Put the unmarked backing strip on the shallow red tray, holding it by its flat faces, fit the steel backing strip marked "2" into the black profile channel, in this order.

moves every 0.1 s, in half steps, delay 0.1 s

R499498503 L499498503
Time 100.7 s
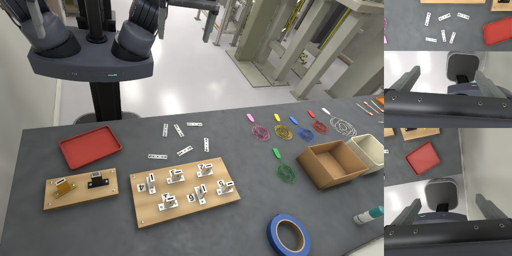C548 R414570363500600500403500477110e363508422 L506567387500600500403500477110e501508465

L495502498500496500500
L489510489500492500491
L481520475500482500500
L473530461500472500484
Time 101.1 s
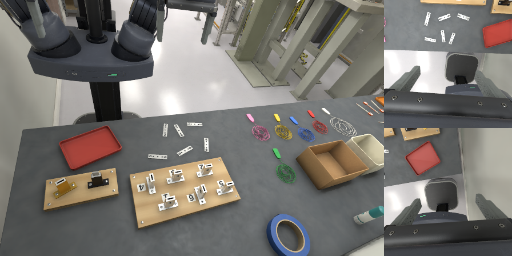C548 R414570363500600500403500477110e363508422 L505568385500600500404500472110e501508464

L467538451500466500500
L464544448500462500482
L464542448498462501500
L464542448497462499492
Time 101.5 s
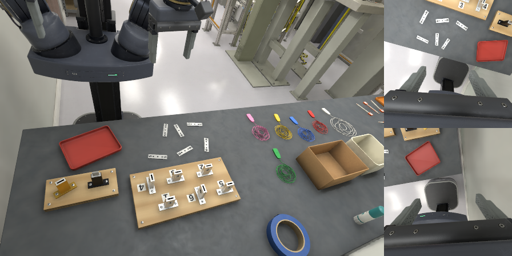C548 R414570363500600500403500477110e363508422 L498577374500600501414500448087e500509453

L465542447497462499500
L463542446500462500493
L464542448500462500500
L463544446498462501493
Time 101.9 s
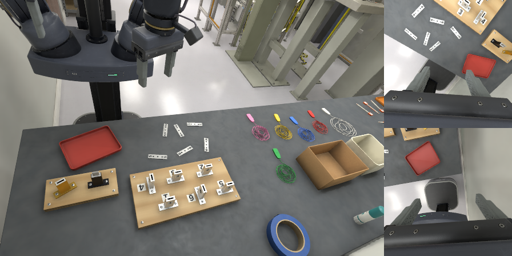C548 R414570363500600500403500477110e363508422 L490586362500600501433501426072e496512441

L463544446498462501500
L463544446498462501492
L464542448500462500500
L465542447500462500493
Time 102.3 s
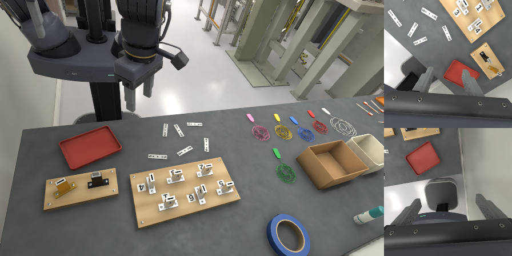C548 R414570363500600500403500477110e363508422 L482596350500600501456500410057e490517427

L463544446498460501500
L465542447497462499493
L466542449497462499500
L464544448498462501493
